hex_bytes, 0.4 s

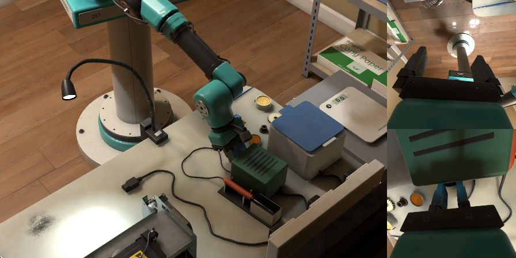R 130 1327 1218, 40 88 -27, -66 7 -74, 22. L 265 1014 1644, 0 100 0, -91 0 -42, 94. Camera 1363, 0 71 71, 100 0 0

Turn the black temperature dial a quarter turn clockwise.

7FB8018016DF7FD763A96800801800800800800000
